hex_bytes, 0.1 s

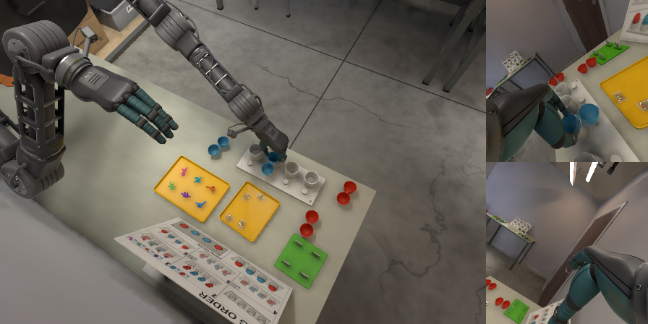R -200 474 324, 43 87 -26, 74 -50 -46, 96, tips 15 -12 123, 21 106 124, 4 106 125, -13 107 122. L 36 928 488, 2 100 0, -86 1 50, 22, tips 15 -21 124, 15 -72 125, 6 -44 65, -11 -42 58. Base. Camera 995, -6 89 45, 100 7 0

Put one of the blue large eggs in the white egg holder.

800800800800800800000800800800800800800800800800800800800800800800800800800C518038278007FF7E5800800800800800800800800800800
